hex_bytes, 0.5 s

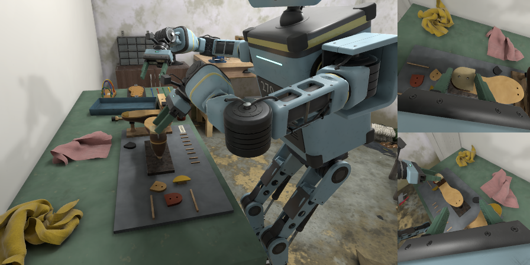R -187 226 978, -20 66 -72, -96 1 27, 71. L -127 321 710, -65 74 -16, -25 -1 97, 52. Base. Camera 501, 1 44 90, 100 -1 0

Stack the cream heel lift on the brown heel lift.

8008008008008008005B775B7FF8B68008008009BE800800800
